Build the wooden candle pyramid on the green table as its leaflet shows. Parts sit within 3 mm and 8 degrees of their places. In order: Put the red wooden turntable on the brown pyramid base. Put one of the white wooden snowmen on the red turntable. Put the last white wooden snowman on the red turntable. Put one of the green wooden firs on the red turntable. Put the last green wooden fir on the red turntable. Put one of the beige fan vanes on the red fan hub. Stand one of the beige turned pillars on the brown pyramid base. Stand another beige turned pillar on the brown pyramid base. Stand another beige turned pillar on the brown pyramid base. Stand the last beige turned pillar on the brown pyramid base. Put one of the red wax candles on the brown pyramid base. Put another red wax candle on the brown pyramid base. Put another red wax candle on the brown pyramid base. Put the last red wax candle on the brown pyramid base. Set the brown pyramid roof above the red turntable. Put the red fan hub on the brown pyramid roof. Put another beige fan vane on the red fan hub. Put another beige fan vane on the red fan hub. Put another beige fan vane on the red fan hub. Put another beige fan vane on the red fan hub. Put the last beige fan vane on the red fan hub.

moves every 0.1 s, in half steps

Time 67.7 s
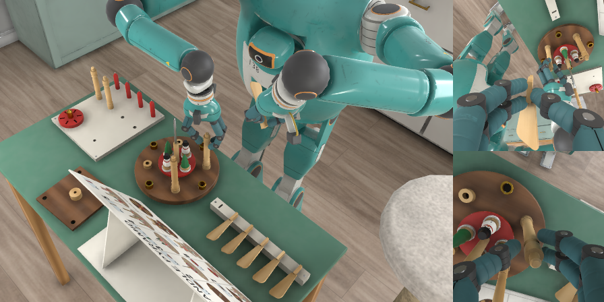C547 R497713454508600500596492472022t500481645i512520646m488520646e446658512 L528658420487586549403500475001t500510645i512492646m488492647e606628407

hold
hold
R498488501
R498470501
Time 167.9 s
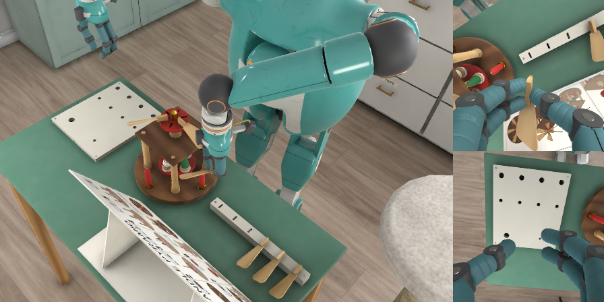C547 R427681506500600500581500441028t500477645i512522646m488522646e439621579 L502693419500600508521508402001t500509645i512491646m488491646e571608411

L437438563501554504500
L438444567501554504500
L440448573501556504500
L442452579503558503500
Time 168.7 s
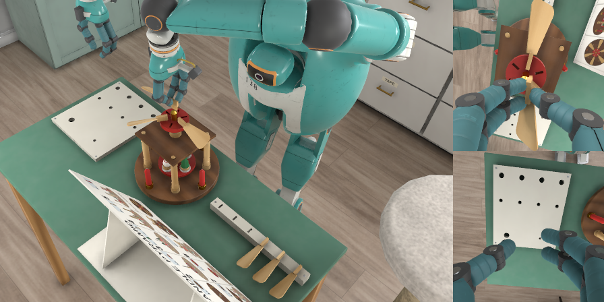C547 R427681506500600500581500441028t500477645i512522646m488522646e439621579 L477674453504599510439510422001t500509645i512491646m488491646e547609428

L473540551501534502500
L488548521501516502500
L497538503
hold
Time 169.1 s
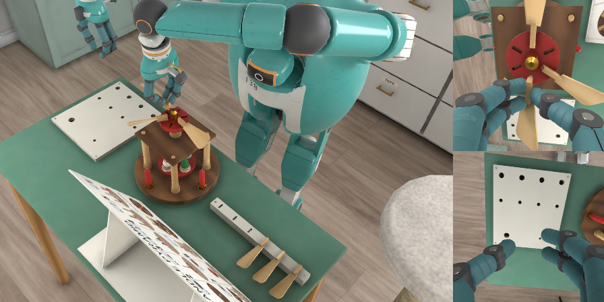C547 R427681506500600500581500441028t500477645i512522646m488522646e439621579 L474682460505599510427510433001t500509645i512491646m488491646e542615431

L502504499
hold
hold
L499502498501498497500
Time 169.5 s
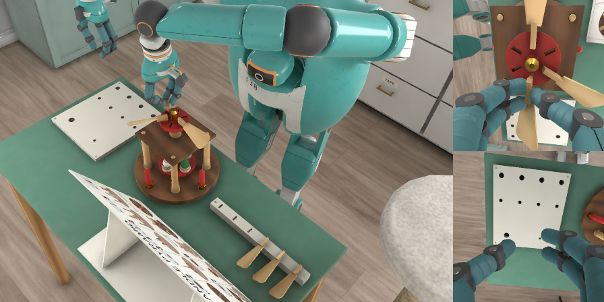C547 R427681506500600500581500441028t500477645i512522646m488522646e439621579 L474684460504599510427510433001t500509645i512491646m488491646e542615431

L497508497506498494500
L497510499506500494500
L500508500
L500508500
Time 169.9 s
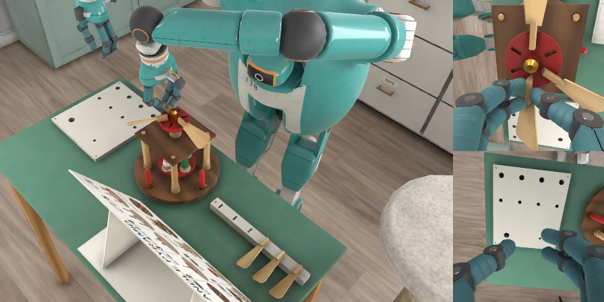C547 R427681506500600500581500441028t500477645i512522646m488522646e439621579 L474685459508599513428515433001t500509645i512491646m488491646e540617431

L500510500
L499510498500498500500
L499506498500494500500
hold
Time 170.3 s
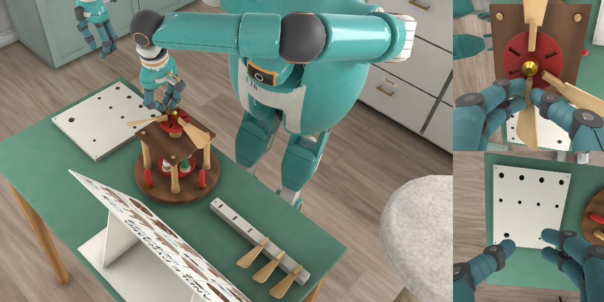C547 R427681506500600500581500441028t500477645i512522646m488522647e439621579 L474687459508599513429515431001t500509645i512491646m488491646e540618431

L498500501500498500500
hold
L500500500
hold
L500502500t500496499i500504499m500504499
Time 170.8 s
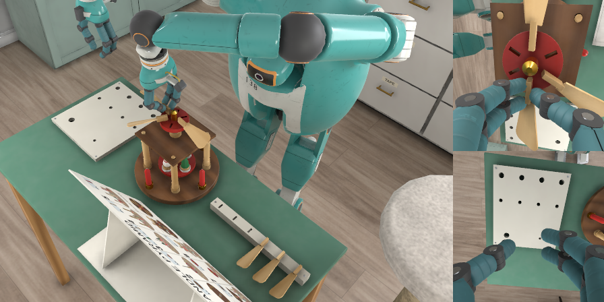C547 R427681506500600500581500441028t500477645i512522646m488522646e439621579 L473687459508599513430515431001t500509645i512491646m488491646e540618431

L500508500501502497500t500501500i500499500m500499500
L500510500t500502500i500498500m500498500
L500504500502502499500t500503500i500497500m500497500
Li500497500m500497500
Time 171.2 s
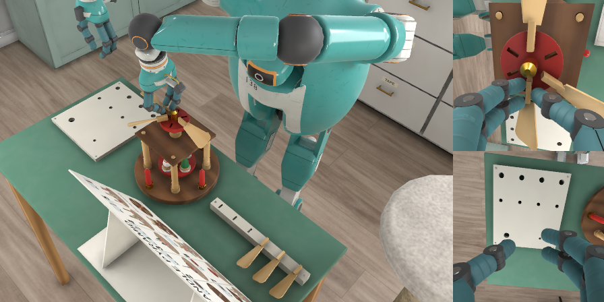C547 R427681506500600500581500441028t500477645i512522646m488522647e439621579 L473688459509599514429516431006t500511645i512489646m488489647e540619431

L500500500t500502500
Lt500502500m500498500
Lt500501500m500499500
L499488498t500507500i500494500m500494500
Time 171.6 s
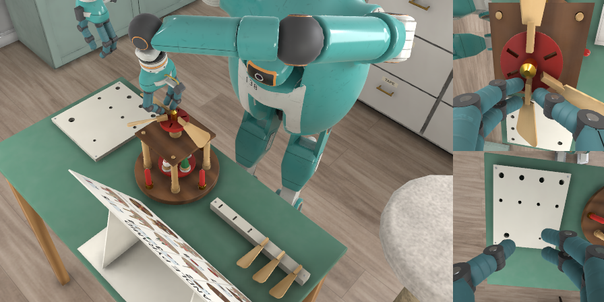C547 R427681506500600500581500441028t500477645i512522646m488522647e439621579 L473688459509599514429516432010t500514645i512487647m488486647e540620431

L498468494
L504454482500492500500
L518452466498480501500
L536466444497466499500e549462469
